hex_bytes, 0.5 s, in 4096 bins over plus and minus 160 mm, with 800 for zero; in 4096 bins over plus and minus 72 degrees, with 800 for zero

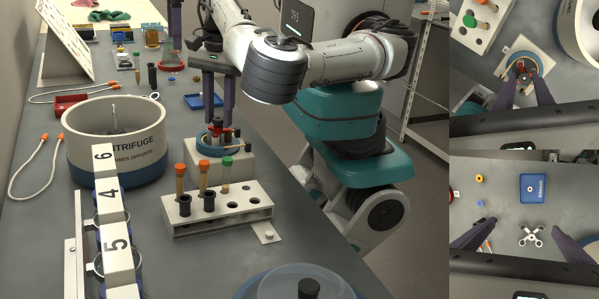R -143 356 1330, 0 100 0, 20 0 -98, 128. L -6 425 912, 0 100 1, -89 0 46, 35. Base. Camera 563, 1 48 88, 100 -2 0

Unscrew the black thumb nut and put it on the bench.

8008008008008008000008037FF800807802E6EB9A800800800
